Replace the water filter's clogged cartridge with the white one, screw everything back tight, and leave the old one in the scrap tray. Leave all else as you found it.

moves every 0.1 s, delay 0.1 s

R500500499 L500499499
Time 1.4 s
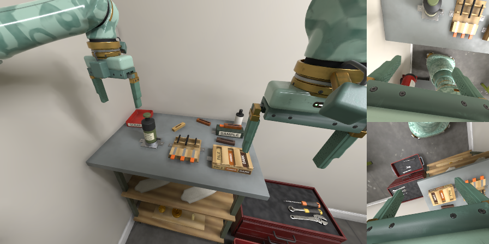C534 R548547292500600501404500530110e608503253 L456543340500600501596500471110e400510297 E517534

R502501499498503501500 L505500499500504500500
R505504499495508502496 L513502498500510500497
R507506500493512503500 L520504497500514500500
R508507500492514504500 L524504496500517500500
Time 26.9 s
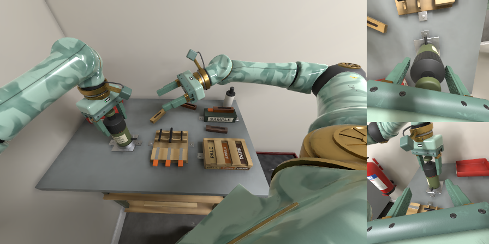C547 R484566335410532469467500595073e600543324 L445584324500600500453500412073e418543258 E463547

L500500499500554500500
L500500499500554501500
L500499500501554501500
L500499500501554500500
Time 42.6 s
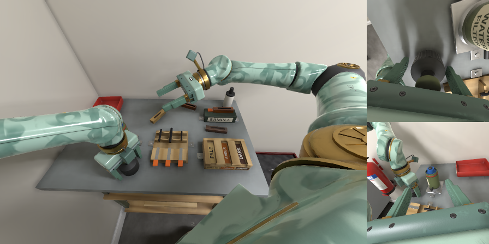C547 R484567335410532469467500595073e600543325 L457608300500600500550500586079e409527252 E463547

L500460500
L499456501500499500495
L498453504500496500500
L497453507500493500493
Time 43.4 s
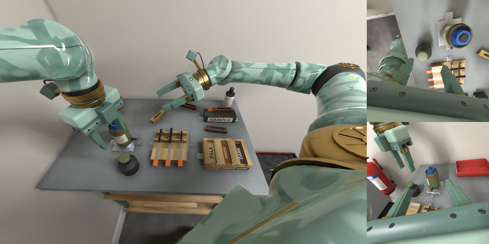C547 R484567335410532469467500595073e600543325 L454571306500600500537500593059e412506247 E463547

L484488534500489500500
L484494534500490500495
L486497530500491500500
L490498523501494501500e512513512
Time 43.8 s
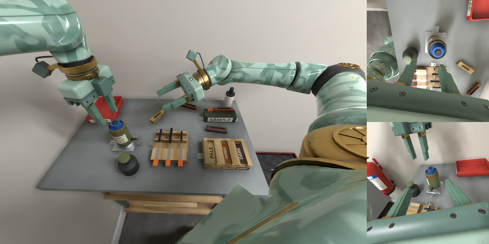C547 R484567335410532469467500595073e600543325 L447566320500600499522501598046e419506252 E463547

L495500511501497501500e504510506
hold
hold
hold
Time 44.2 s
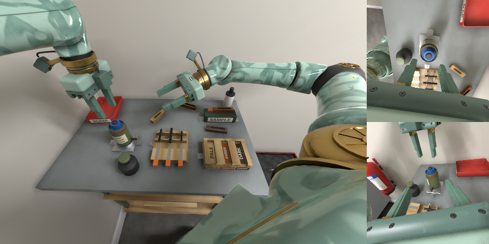C547 R484567335410532469467500595073e600543325 L445566324500600500517500598046e422510256 E463547

L500499500
L500500500
L501510500
L501522500
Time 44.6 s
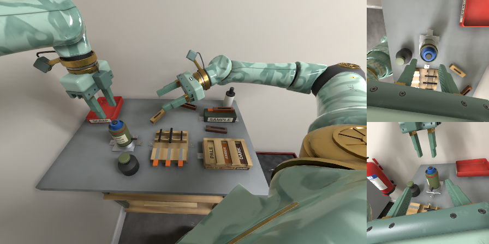C547 R484567335410532469467500595073e600543325 L445566325500600500517500598046e422510255 E463547

L500528501
L500528500
L501523499
L501516499
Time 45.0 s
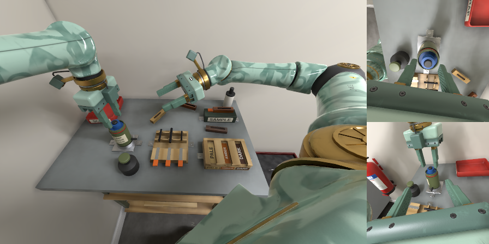C547 R484567335410532469467500595073e600543325 L445578325500600499517501598046e421516257 E463547

L500509499
L500503500
L500500500
L501499499500500500460
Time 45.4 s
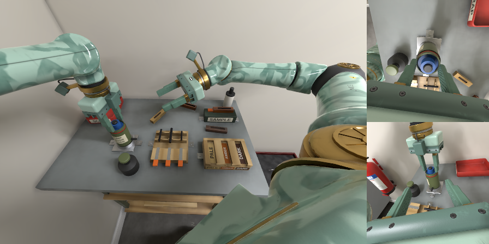C547 R484567335410532469467500595073e600543325 L445582325500600500517500598046e420518257 E463547

L500499499500500500460
L500499500500500500462
hold
hold
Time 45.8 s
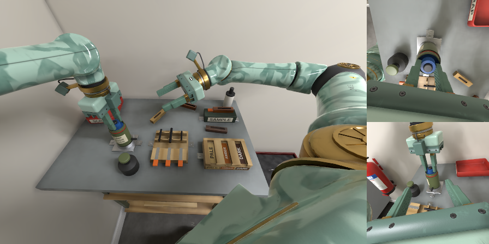C547 R484567335410532469467500595073e600543325 L445582325500600499517501598029e420518257 E463547

hold
L500490499
L500480499
L500470499
L500465500
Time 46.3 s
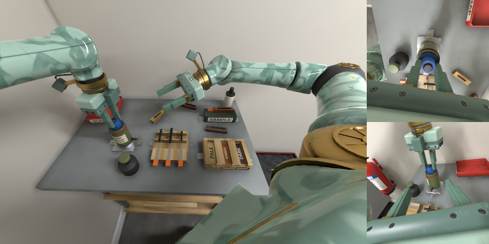C547 R484567335410532469467500595073e600543324 L445578325500600500517500598029e421516257 E463547

L500461500
L500460500e506487497
L500464500e507490499
L500472500e505495499
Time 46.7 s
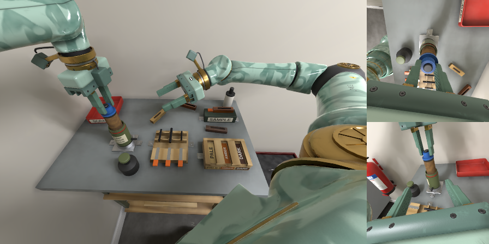C547 R484567335410532469467500595073e600543325 L445562325500600500517500598029e423510256 E463547

L501484500
hold
L500499499
hold
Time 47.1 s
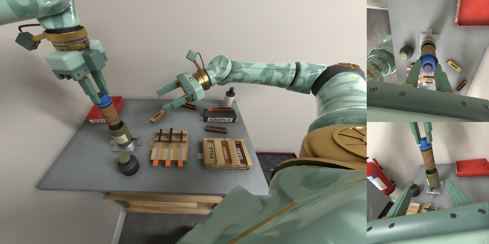C547 R484567335410532469467500595073e600543325 L445555325500600499517501598029e425508256 E463547

hold
hold
R485500496
R469502492
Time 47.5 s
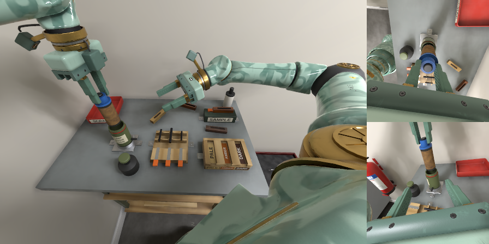C547 R484567335410532469467500595073e600543325 L445555325500600499517501598029e425508256 E463547

R457503489500501500500
R453503487
R450502486
R450502487501502500500
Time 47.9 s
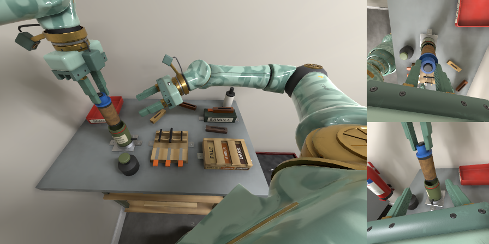C547 R467568331410531469468500595073e587547332 L445555325500600499517501598029e425508256 E463547

R454501487
R461500488e463492511
R470500490
R478499493
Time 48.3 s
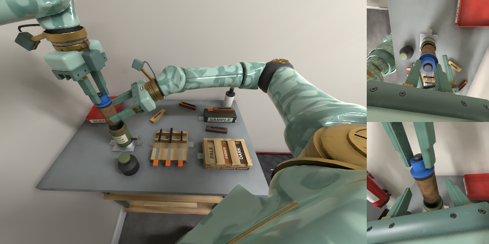C547 R445569325410531470469500595073e569547339 L445555325500600499517501598029e425508256 E463547

R488499496
hold
R500500499500500500500
R501499499500500500460
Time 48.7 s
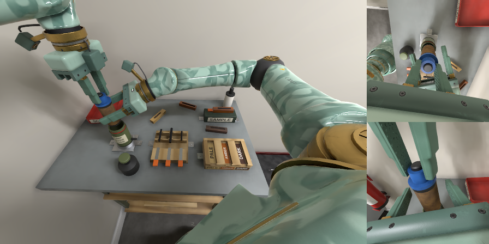C547 R441569324410532471469500595073e563545340 L445555325500600499517501598029e425508256 E463547

R500499500500500500460
R500499500500500500460
R500500500500500500490
R501500500500500500490
R501500499500500500490
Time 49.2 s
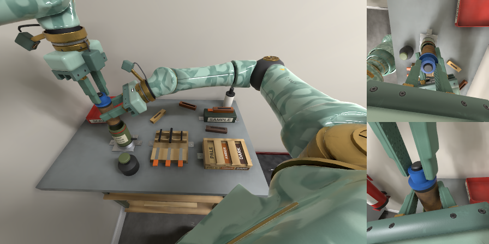C547 R441569324410532471469500595041e563545340 L445555325500600500517500599029e425508256 E463547

R500499499
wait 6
R501500500
hold
hold
hold
L500495499
L500492499
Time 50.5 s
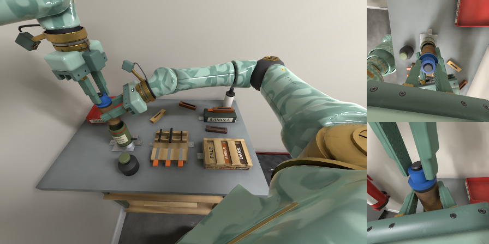C547 R441569324410532471469500595041e563545340 L445555325500600500517500598029e425508256 E463547

L500489499
L500487499
L500485499
L500484499
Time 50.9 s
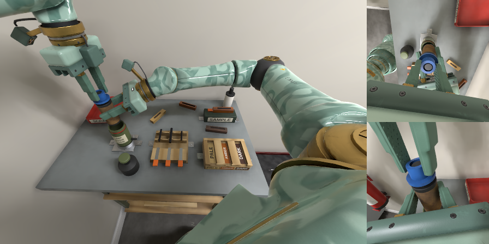C547 R441568324410531471469499595041e563545340 L445552325500600499517501598029e426507256 E463547

L500483500e505499501
L501483500
L501485499
L501489499
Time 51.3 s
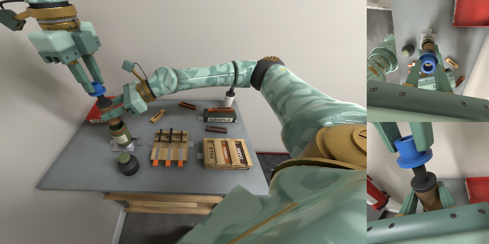C547 R441569324410532471469500595041e563545340 L445545325500600500517500599029e428506256 E463547

L500494499
R500499499
hold
hold
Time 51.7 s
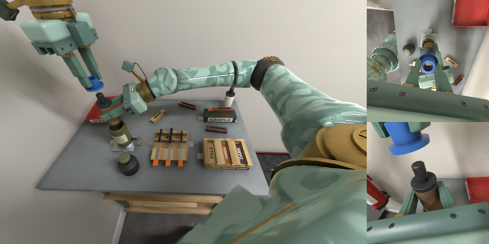C547 R441569324410532471469500595041e563545340 L445542325500600499517501599029e430504256 E463547

R492499509500503500500
R482499521500506500500
R475500529500507500500
R471500533500508500500 L500500498500501500500
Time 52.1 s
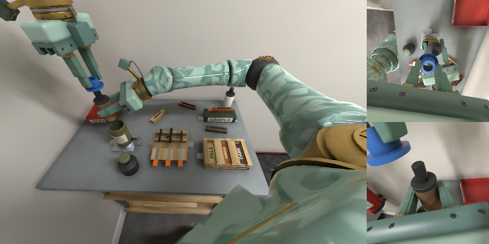C547 R436569330408532475474500597041e559545340 L445542325500600499517501598029e430504256 E463547

R470504535500510500500 L504500490500505500500
R470509536500510500500 L509500480501510500500
R471514534500509500500 L512500472501514500500
R472518533500509500500 L513500467500517499500
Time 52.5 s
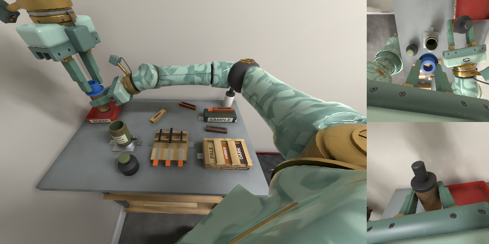C547 R423572345406532487486500599041e547547340 L448543319499600501528500596029e425503253 E463547

R474519531500509501500 L514500466499518499500
R476518528501508500500 L515502465499518500500
R480516524501507500500 L515506465499518500500
R485512519500506500500 L515510465499518500500
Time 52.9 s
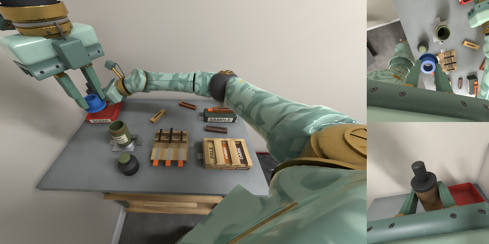C547 R411580357405532498498500600041e534554337 L454544305499600501552500585029e415501246 E463547

R492507511 L515515466499517499500e483511493
L514517469499516500500e486513496
R500500500 L512516473499514500500e488513497
L509513479500511500500
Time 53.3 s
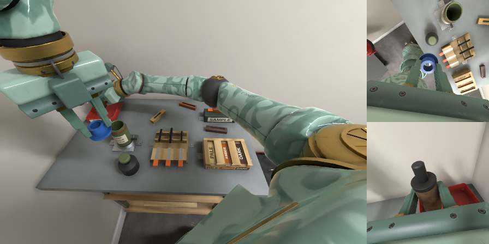C547 R408583362405532502502500600041e527557334 L460551292499600500572500570029e408505243 E463547

L505507488500506499500
L502502495
hold
hold
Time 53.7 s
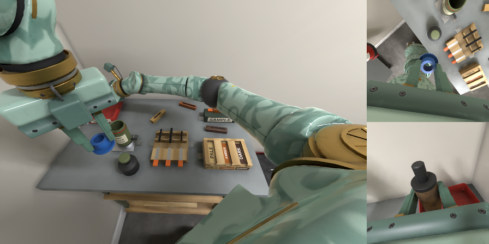C547 R408583361405532502502500600041e527557334 L462554287500600500577500564029e405507242 E463547

R498511499
R496524498
R497529498
R499526499
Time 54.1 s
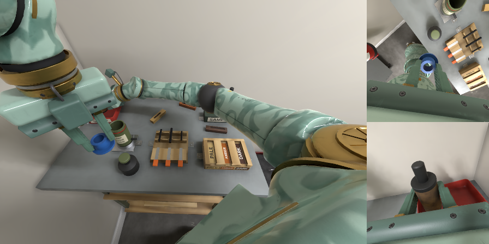C547 R407589361405532501501500600041e525561332 L462554287500600500577500564029e405507242 E463547

R500520499
R501513500
R501507500
hold
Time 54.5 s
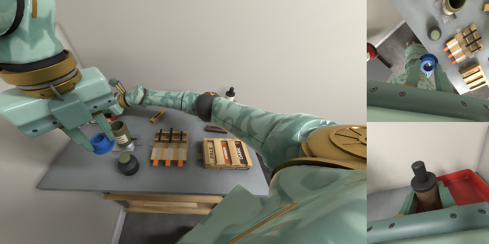C547 R407598361405532501502500600041e523567329 L462554287500600500577500564029e405507242 E463547

R500501499500500500500
hold
hold
R500499500500500500500
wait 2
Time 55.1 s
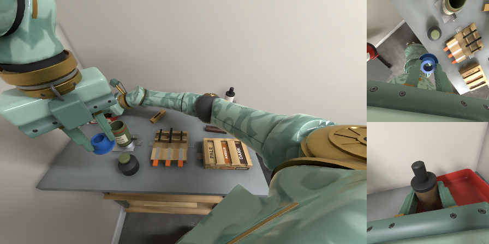C547 R407598361405531502502500600041e523568328 L462554287500600500577500564029e405507242 E463547

hold
R500500499500500500532
hold
hold
hold
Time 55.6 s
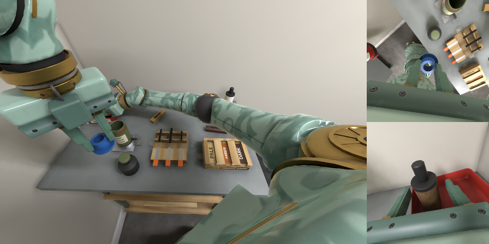C547 R407599361405531502502500600073e523568328 L462554287500600500577500564029e405507242 E463547

R501498500
R510494500
R521490499501500499500
R532485499
R540482498500499499497
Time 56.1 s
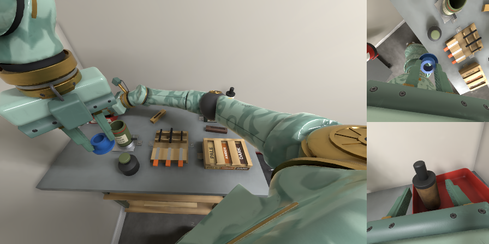C547 R410597361405532502502500600073e529566331 L462554287500600500577500564029e405507242 E463547

R546484498501495495500
R548487497503491489500
R548489497503489486500
R549490498503488486497
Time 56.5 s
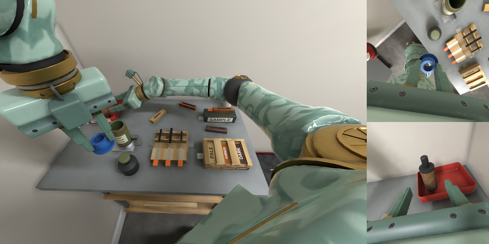C547 R430590360408539497496497600070e548556338 L462554287500600500577500564029e405507242 E463547

R550491498503487486500
R550490498504487485500
R551490498504488485500
R551490498504488485496
